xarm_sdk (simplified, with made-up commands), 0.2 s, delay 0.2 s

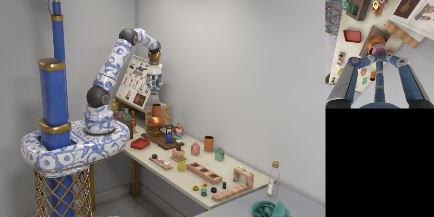R 536 225 290, 0 0 -100, 100 1 0, 6, tips 0 -12 146, 9 5 146, -9 5 146. Base. Camera -832 -1779 996, 55 77 -32, 82 -58 1
arm.set_servo_cartesian([536.1, 225.4, 290.4, -180.0, 0.0, 90.5])
arm.set_gripper_position(34)
arm.move_thumb(0.0, -12.2, 145.8)
arm.move_index(8.8, 5.1, 145.9)
arm.move_middle(-8.7, 4.9, 145.9)
base.move(0.0, 0.0, 0.0)

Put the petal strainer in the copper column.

arm.set_servo_cartesian([534.9, 194.0, 277.8, -179.9, 0.2, 90.5])
arm.set_gripper_position(75)
arm.move_thumb(0.0, 7.1, 134.5)
arm.move_index(-14.7, -9.1, 128.5)
arm.move_middle(14.4, -8.5, 128.2)
base.move(-0.1, 0.1, 0.0)
